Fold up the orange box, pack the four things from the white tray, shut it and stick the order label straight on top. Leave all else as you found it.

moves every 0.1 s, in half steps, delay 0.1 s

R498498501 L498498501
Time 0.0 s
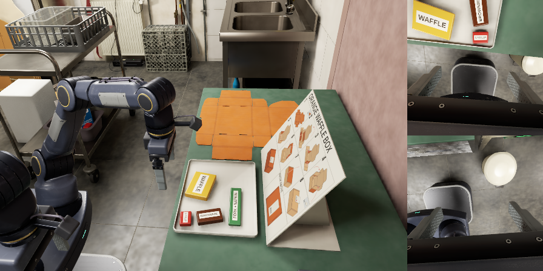C535 R425632332500600500491500400110e354587361 L469642412500600500491500400110e405601454

R498494501 L498494501
R498482501e500482500 L498482501e500484500
R498466501e500464500 L498466500e500466500
R498452501e502456500 L498452500e502456499
R498444501e504456499 L500446502e503460497
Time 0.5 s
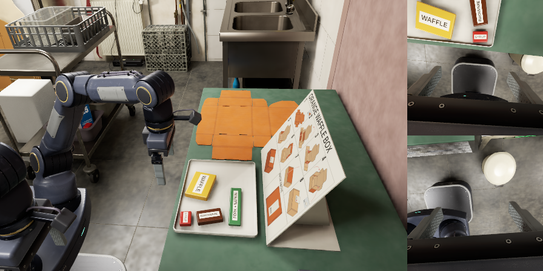C535 R425628332500600500491500400110e354584361 L469638412500600500491500400110e405597454

R498448501e502458499 L500450502e503460497
R498456501e502458500 L498454501e500458498
R498460501e502458500 L498460501e500458500
R498458501e502460500 L498458501e502460500
R498460501e500460500 L498460501e502460500
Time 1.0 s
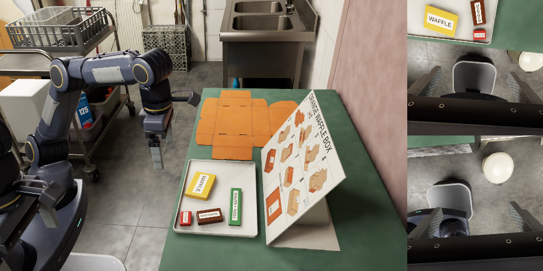C535 R425613332500600500491500400110e354572361 L469624412500600500491500400110e406586453

R498474501e498460500 L498472501e499460504
hold
hold
R498498501
hold
